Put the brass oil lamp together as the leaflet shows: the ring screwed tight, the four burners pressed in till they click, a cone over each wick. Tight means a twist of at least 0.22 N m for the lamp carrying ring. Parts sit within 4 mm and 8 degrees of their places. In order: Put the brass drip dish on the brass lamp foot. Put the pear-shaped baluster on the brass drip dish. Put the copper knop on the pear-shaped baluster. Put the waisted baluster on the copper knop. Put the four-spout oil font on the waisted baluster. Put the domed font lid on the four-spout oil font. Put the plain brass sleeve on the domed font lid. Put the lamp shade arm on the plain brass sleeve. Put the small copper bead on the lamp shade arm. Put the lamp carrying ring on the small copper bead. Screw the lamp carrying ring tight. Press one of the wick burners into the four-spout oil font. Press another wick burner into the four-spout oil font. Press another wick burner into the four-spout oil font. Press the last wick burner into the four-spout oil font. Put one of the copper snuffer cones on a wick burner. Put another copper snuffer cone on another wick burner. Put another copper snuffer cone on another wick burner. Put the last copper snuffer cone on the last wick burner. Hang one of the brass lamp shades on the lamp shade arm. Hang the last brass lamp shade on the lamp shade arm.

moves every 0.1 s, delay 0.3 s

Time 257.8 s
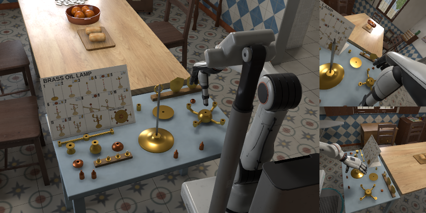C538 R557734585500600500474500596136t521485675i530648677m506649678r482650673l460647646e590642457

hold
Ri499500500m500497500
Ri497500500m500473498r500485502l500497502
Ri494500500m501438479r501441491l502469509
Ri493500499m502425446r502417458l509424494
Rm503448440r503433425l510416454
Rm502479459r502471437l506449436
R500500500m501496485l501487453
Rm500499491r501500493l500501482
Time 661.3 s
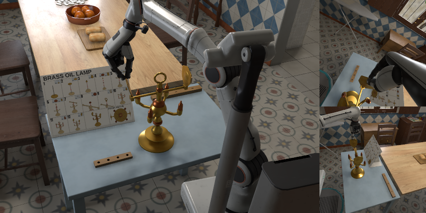C538 R475699560526597498405525479000t525557676i525576678m509564589r486561580l469559572e558652500

Rt500516494i502482493
hold
hold
R501499499
R500500499
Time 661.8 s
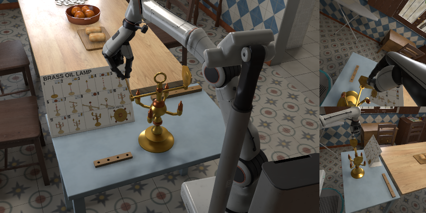C538 R475699560526597498405525479000t525557676i524576678m509564589r486561580l469559572e558652501

R499500498
hold
Rt499515494
hold
hold
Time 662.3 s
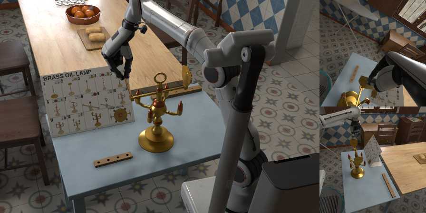C538 R474700560526597497405525479000t524557676i524576678m509564589r486561580l469559572e557653501

R502499500500500501500t499513496i502485495r500501499
R505498501499500503500t499510497i501488496
R508498502498500505500t499509497i501489496
R509498502498500506500t499508498i502491497
R508499502498500505500t499507498
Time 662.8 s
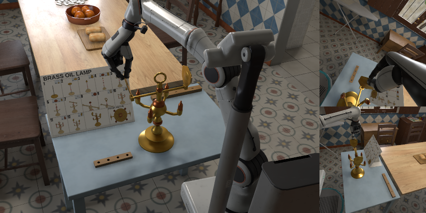C538 R474700560525597497405524479000t524557676i524576678m509564589r486561580l469559572e558652501

R508499502497500505500i501492497
R508500503497500505500t499506498
R508500503498500505500i501493498
R508500503498500505500t498506498m500500501
R508500502497500505500r499500500
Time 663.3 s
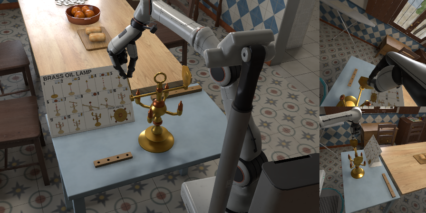C538 R477699561515599493403513478000t523556676i523576678m509564589r486561580l469559572e562650499

R508501503497500505500l500500501
R508501503498500505500m500500501r500500501
R509501503498501505500
R508501502498500505500t501505499l501500501
R505503501r500499500
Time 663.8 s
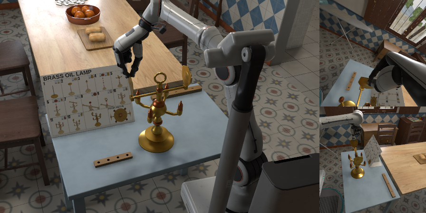C538 R480699562505599489403503477000t521556676i524576679m509564590r485561580l469559573e566649499

R503505500
R502506499
R502506500
R501506500
R501506499
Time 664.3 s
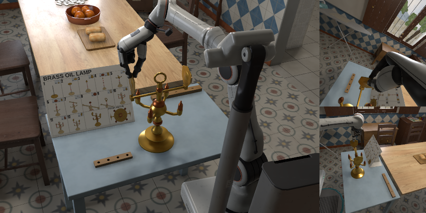C538 R482700563500599487403497477000t521555677i524575678m509564590r486560581l469559574e569648498

R501505499
R501504499
R502503499
hold
hold
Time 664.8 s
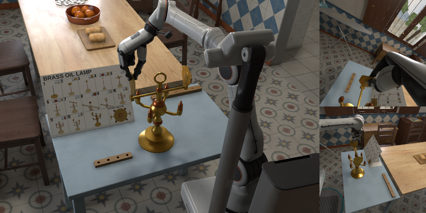C538 R482703563500599487403497477000t521555677i524575678m509564590r486560581l469559574e569648498

R501494499
R501487499t502511496i502490496m500499502r500500501l501499501
R501483499t502517494i502484494m500499501
R501483499t502518494r499501499l500500499
R501486499i503483494m500501498
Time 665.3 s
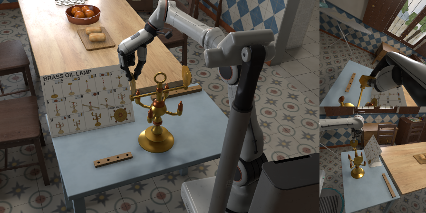C538 R482702563500599487403497477000t521555677i524575678m509564590r486560581l469559574e569648498

R501488499t503517494r500501498
R501492499i503483493l501501499
hold
hold
R502499500
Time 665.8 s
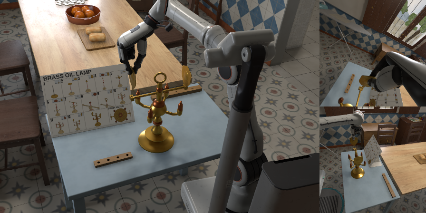C538 R482695563500599487403497478000t521556677i524574678m509564590r486561580l469559573e569648498

hold
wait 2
R499501498501500497500
R495503496502500495500
R490505495503499492500
R489507495504498489500
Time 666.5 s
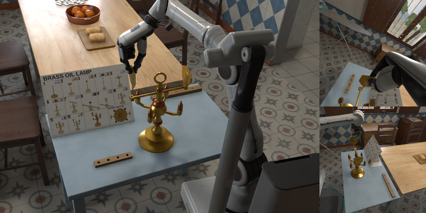C538 R482695563500599487403497477000t521556676i523574678m509564590r486561580l469560572e569648498

R489508494503498490500
R492506495503499492500
R495503496502499494500
R497502497502499496500
hold
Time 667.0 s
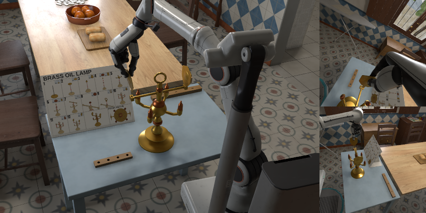C538 R478699562516598492404514476000t521556676i523575678m509564590r486561580l469560572e562651501

hold
hold
hold
hold
hold
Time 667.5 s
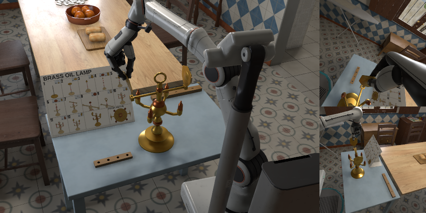C538 R476700561523597494405521475000t521556676i523575678m509564590r486561580l469560572e558653502

hold
R502499499
R502501498501500500500
R502502498502500500500
R501503497502500501500
R501503498502500501500
R502503498502500500500
R502502498
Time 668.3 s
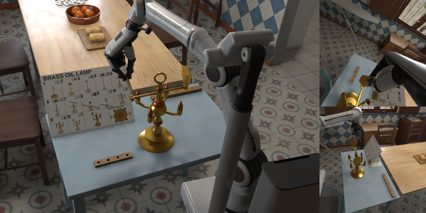C538 R476702561523597496405521476000t521556676i523575678m509564590r486561580l469560572e559652501

R501501498
R501501499t504518494i503484494m500500499r499500499
R502501499
R502501499
R501501499
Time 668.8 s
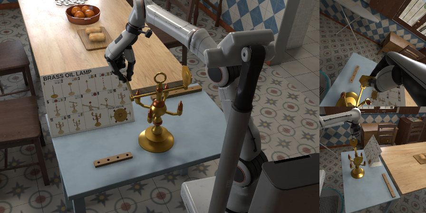C538 R476704560523597498405521476000t521556676i523575678m509564590r486561580l469560572e560651499

R501501499
R501501499
R502500500
hold
hold
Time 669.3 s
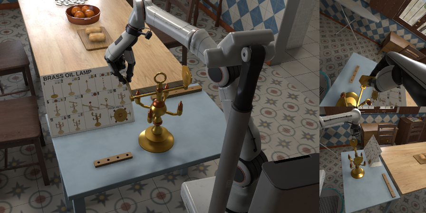C538 R476705560523597498405521476000t521557676i524575678m509564589r485561579l469560572e560651499

R501499499
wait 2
R502499499500500501500t504515495i502485494
R505499501499500505500t503513496i501488496
R508498502497501508500t503510497i501490497
R509498503496501508500t503509497i501491497
R508499503496500508500t503508497i501492497
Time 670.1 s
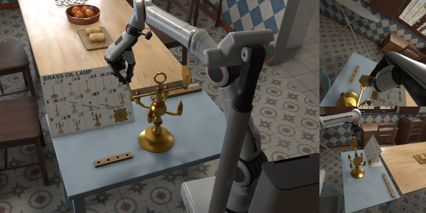C538 R476705560522598498405521476000t521557676i524575678m509564589r485561579l469560572e561651499

R508499503497500507500i501493497
R509499502497500506500t503508498i501494498
R509499502497500506500
R508499503497500507500t503507498m500500501
R508498503497500507500
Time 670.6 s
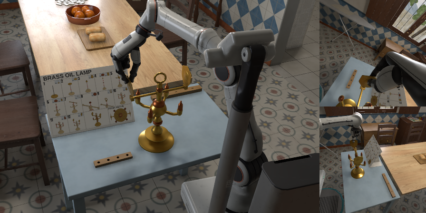C538 R479705562508599492403506476000t521556676i523575678m509564589r485561579l469560572e566649498

R506500501498500504500r500500501l500499501
R504503500i501494498
R502504500m500499501
R502504500l501500501
R502503499
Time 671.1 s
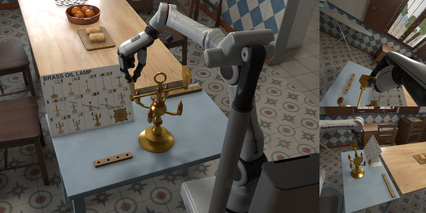C538 R482706563497599487403494476000t522556676i523576678m509564590r485561580l469559572e570647497

R502503499
R502504499
R502505499
R501497500
R501495500
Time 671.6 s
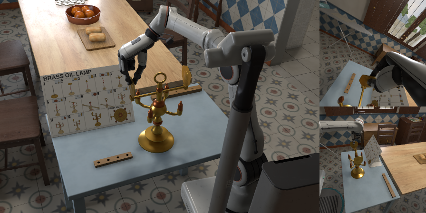C538 R482708563497599487403494475000t522556676i523576678m509563591r485561581l469559573e570647497

Rt501506499m500500501
hold
hold
hold
Rt500503499i500496499
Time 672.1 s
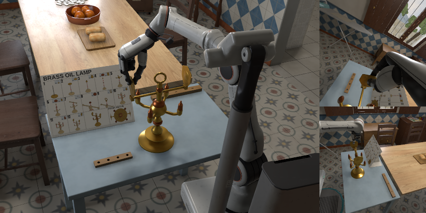C538 R482708563497599487403494476000t523556677i523576679m509563591r485561581l469559574e570648497

R502498499t500501500i500499500
R502497499t500499500i500501500
R502496499t500498500i500501500
R502489501t500498500i500502500
R502481501t501497500i500503500
R503475497t500493500i499508500m500500503r500498503l501498503
R506473489t499488499i498513499m500501505r500497505l501497504
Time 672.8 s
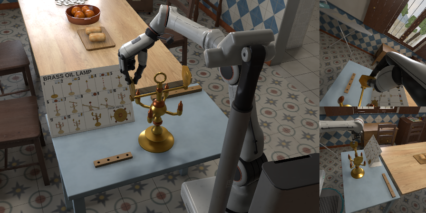C538 R482707563497599487403494476000t522554677i523578679m509563592r485561581l469559574e570647497

R509475478t499487499i498515499m500499509r500499503l500499503
R511481470i499510500r501497505l501499507
R511481467m499500503r501497505
R511479468m499500503r500498505l501499506
R510479471r500500503
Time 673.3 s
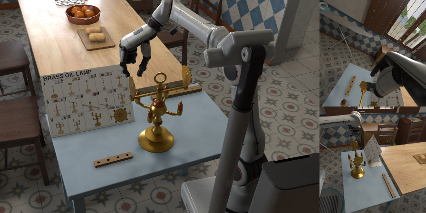C538 R485695557497599488403494476016t522540676i521592678m509563600r486559585l469556577e572646493

R509482475m500500503r500501502
R507486482m500500502r500501502
R504491488m500500502
R502496495r499501502
Rm500500501
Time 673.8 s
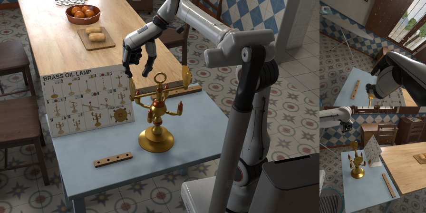C538 R489685541497599488403494476020t522538676i522595678m509562604r486556592l470555585e580642480

hold
hold
hold
hold
hold
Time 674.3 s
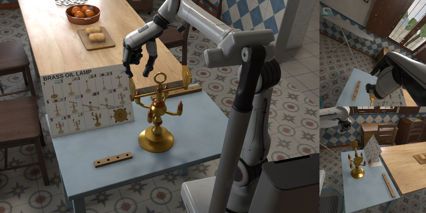C538 R489683539497599487403494476020t522538676i522595678m509562605r486557594l470555585e581642478

hold
hold
hold
hold
hold
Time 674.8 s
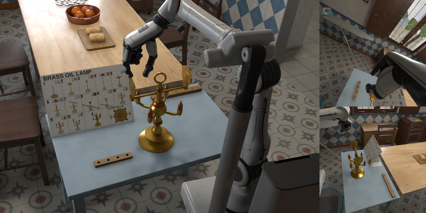C538 R489683539497599487403494476020t522538676i522595678m509562605r486557594l470555585e581642478

hold
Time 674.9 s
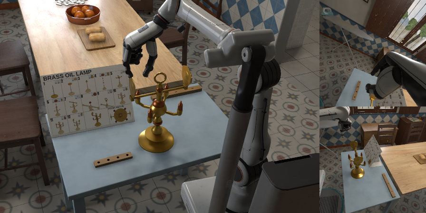C538 R489683539497599487403494476020t522538676i522595678m509562605r486557594l470555585e581642478

hold
hold
hold
hold
hold
hold
hold
hold
hold
hold
hold
hold
hold
hold
hold
hold
hold
hold
hold
hold
hold
hold
Rm499500500
hold
hold
hold
Ri501500500
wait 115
done
